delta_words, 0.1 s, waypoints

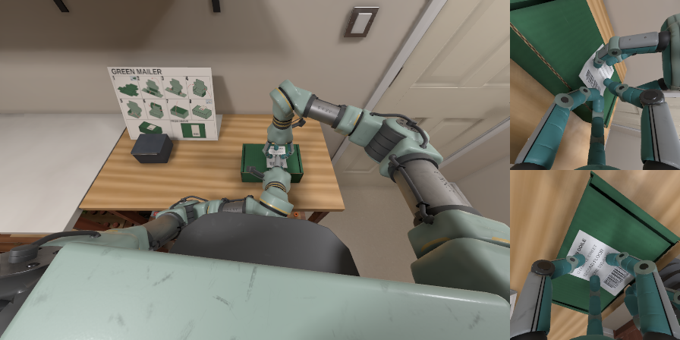R 85 519 423, 0 100 1, -2 1 -100, 36, tips 0 -25 146, 23 14 147, -23 13 146. L 83 513 345, 17 52 84, -2 -85 53, 13, tips 0 32 146, 5 3 144, -5 3 144. Base. Head 6 56. Camera 1459, 0 84 55, 100 0 0

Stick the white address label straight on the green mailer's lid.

R right 1 down 7 tipnear 1 open 6t500493502i501500501m500500501 L left 1 up 4 near 13 tipaway 0 open 6t500500500i486503492m515503492 B500500500
